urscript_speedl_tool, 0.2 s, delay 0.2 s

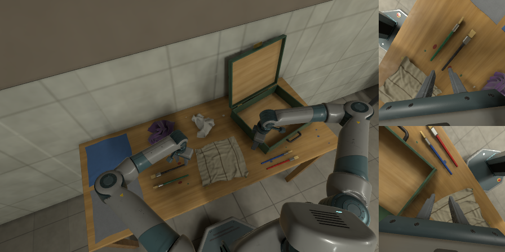R 334 1032 529, 0 100 1, -43 1 -90, 44. L -84 1060 442, 0 100 0, -92 0 38, 42. Base. Camera 1168, -3 84 54, 100 4 0

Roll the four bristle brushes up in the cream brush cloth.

speedl(in_tool([0.151, 0.003, 0.002, 0.00, 0.05, -0.67]), a=5) # right
rq_move(173) # right
speedl(in_tool([0.080, 0.004, 0.010, 0.01, -0.01, 0.62]), a=5) # left
rq_move(171) # left
set_base([0.000, 0.000, 0.00])
